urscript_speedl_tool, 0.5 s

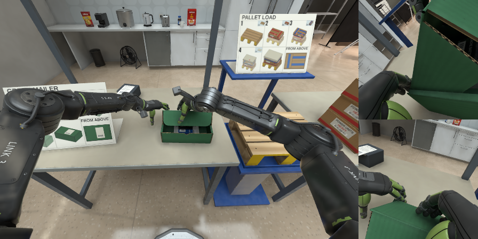R 2 406 469, -42 90 8, 4 -7 100, 71, tips 13 5 125, 21 89 126, 4 93 125, -12 98 122, -28 90 109. L -104 500 553, 18 97 14, -75 23 -62, 96, tips 15 12 123, 19 -108 123, 4 -106 125, -12 -107 122, -28 -104 102. Base. Head 0 43. Camera 555, 0 68 73, 100 0 0

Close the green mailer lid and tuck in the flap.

speedl(in_tool([0.001, 0.009, 0.009, -0.21, 0.01, 0.01]), a=5) # right
rq_move(111) # right
set_thumb([0.000, 0.000, 0.000]) # right
set_index([0.000, 0.000, 0.000]) # right
set_middle([0.000, 0.000, 0.000]) # right
set_ring([0.000, 0.000, 0.000]) # right
set_little([0.000, -0.002, 0.001]) # right
speedl(in_tool([0.001, 0.000, 0.000, 0.00, 0.00, 0.00]), a=5) # left
rq_move(0) # left
set_thumb([0.000, 0.000, 0.000]) # left
set_index([0.004, 0.003, 0.001]) # left
set_middle([0.000, 0.000, 0.000]) # left
set_ring([0.000, 0.000, 0.000]) # left
set_little([0.000, 0.000, 0.000]) # left
set_base([0.000, 0.000, 0.000])
set_head([0.00, 0.00])
